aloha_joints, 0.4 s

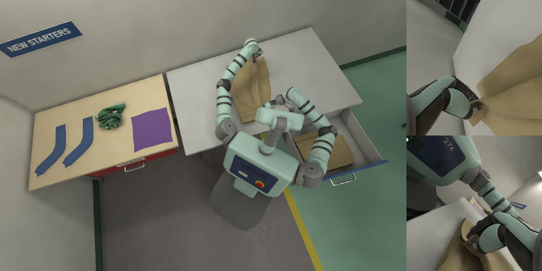R joints 93 24 -53 88 149 -87 -33, 411 128 849, -29 28 -92, -65 64 40, 0, tips 8 40 101, 18 45 104, 3 51 107. L joints 92 58 -36 56 89 -90 4, 762 369 868, 5 32 -95, -88 46 11, 0, tips 12 -38 102, 14 -50 105, 3 -48 104. Torso joints 79. Base. Camera -200 -12 1986, 24 31 -92, 54 -83 -14
[1.598, 1.007, -0.621, 0.977, 1.557, -1.577, 0.078, 0.00, 0.012, -0.038, 0.102, 0.014, -0.050, 0.105, 0.003, -0.048, 0.104, 1.627, 0.425, -0.917, 1.537, 2.594, -1.522, -0.581, 0.00, 0.008, 0.040, 0.101, 0.018, 0.045, 0.104, 0.003, 0.051, 0.107, 0.079, 0.000, 0.000, 0.000]

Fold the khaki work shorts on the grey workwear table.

[1.578, 0.959, -0.641, 0.936, 1.499, -1.519, 0.063, 0.00, 0.016, -0.059, 0.090, 0.017, -0.032, 0.097, 0.004, -0.041, 0.100, 1.598, 0.429, -0.921, 1.530, 2.586, -1.533, -0.607, 0.00, 0.016, 0.061, 0.089, 0.016, 0.029, 0.096, 0.004, 0.036, 0.099, 0.079, 0.000, 0.000, 0.000]
